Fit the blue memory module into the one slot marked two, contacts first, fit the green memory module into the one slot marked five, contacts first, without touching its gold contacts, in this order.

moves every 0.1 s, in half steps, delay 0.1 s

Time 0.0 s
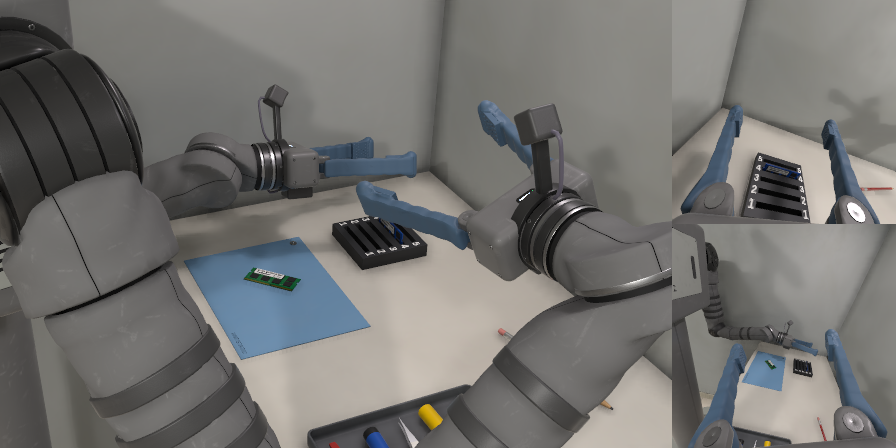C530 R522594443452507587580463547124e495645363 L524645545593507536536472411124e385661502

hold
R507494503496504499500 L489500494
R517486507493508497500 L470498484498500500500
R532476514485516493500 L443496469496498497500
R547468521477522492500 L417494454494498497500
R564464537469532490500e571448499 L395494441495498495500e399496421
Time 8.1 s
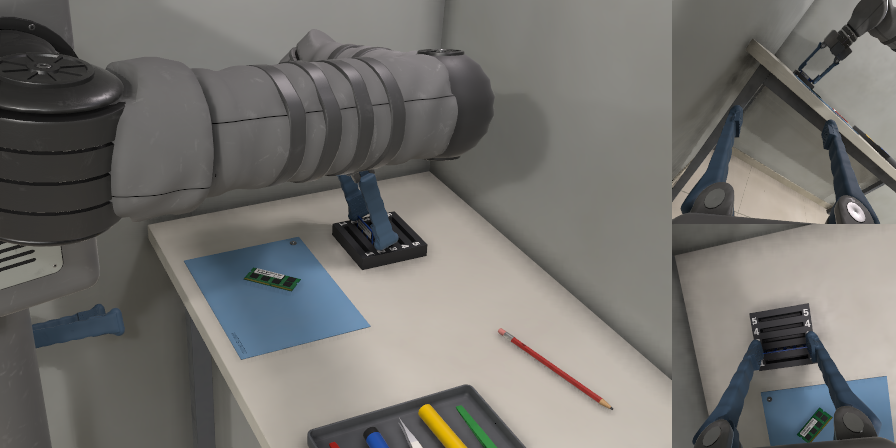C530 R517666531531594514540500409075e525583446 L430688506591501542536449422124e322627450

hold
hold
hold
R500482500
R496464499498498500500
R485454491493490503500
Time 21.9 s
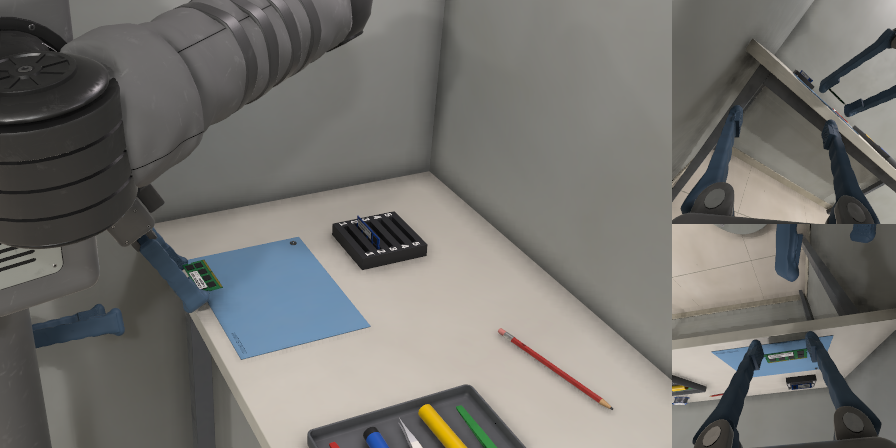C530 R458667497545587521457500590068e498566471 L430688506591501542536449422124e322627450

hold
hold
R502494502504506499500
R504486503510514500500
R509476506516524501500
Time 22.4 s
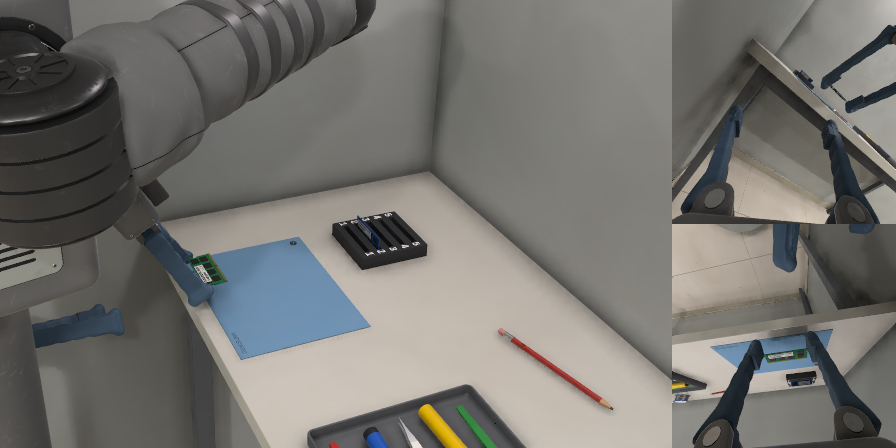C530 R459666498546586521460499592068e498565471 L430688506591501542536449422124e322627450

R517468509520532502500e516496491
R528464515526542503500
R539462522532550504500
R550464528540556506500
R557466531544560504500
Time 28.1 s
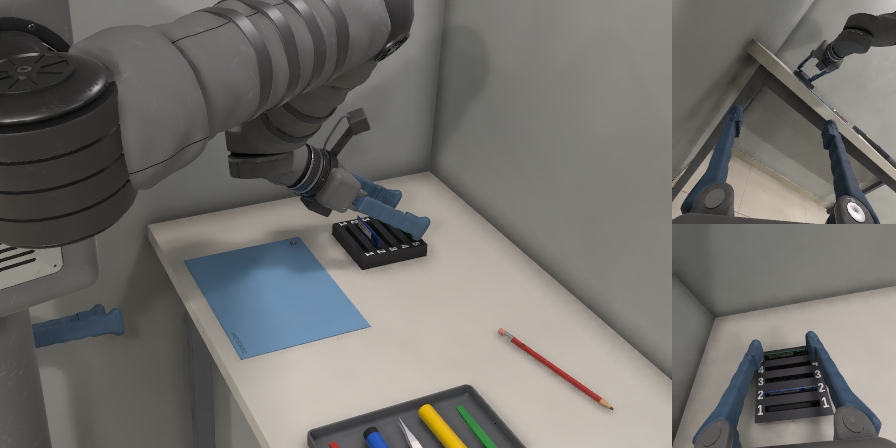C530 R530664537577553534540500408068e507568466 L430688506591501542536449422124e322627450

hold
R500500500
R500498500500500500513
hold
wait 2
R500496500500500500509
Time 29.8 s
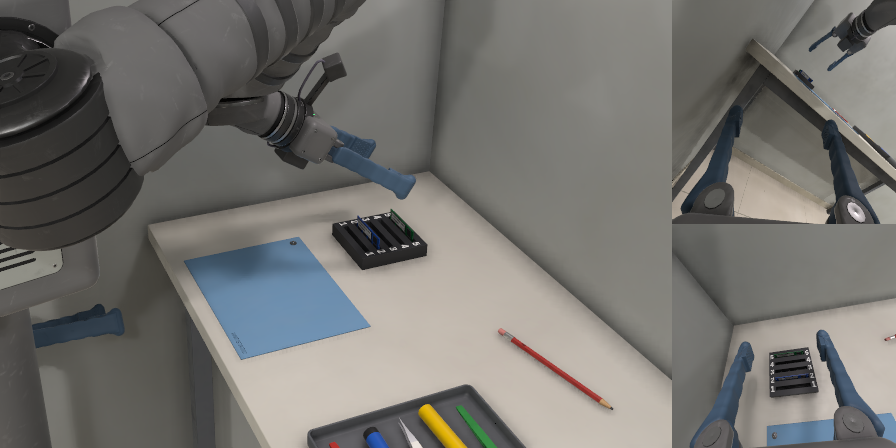C530 R520643533577553535541500409100e505548464 L430688506591501542536449422124e322627450

hold
hold
hold
R500500500
hold
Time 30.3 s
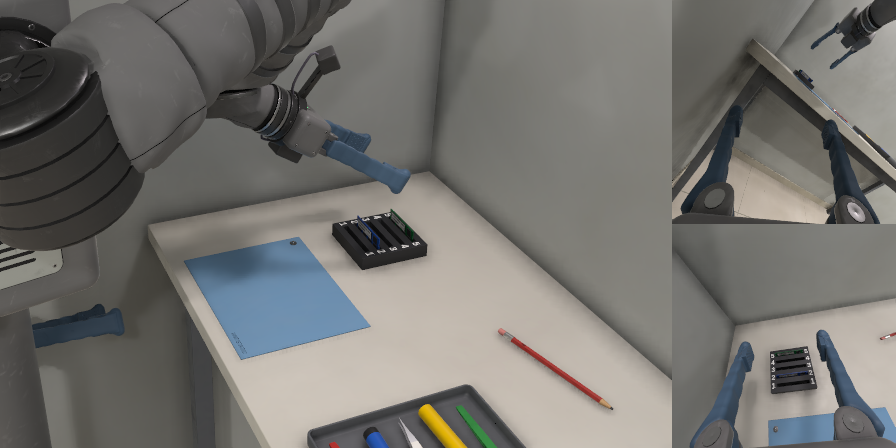C530 R520642533577553534541500409100e504547464 L430688506591501542536449422124e322627450

hold
hold
hold
hold
hold
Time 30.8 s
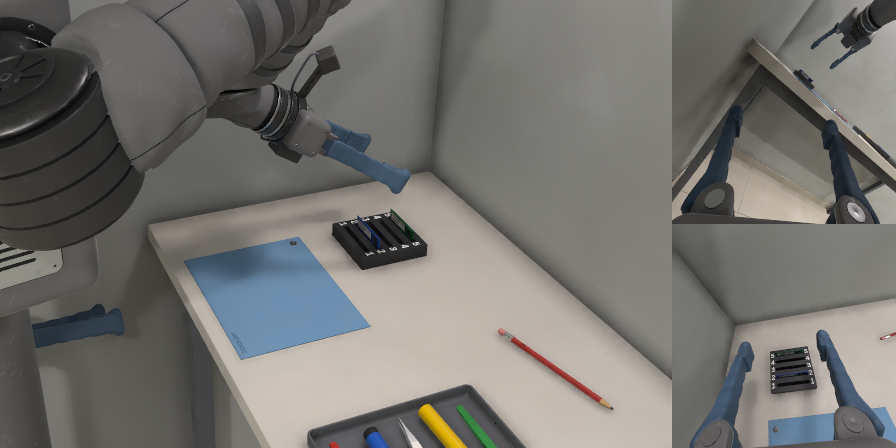C530 R519642533577553534541500409100e504547464 L430688506591501542536449422124e322627450

done
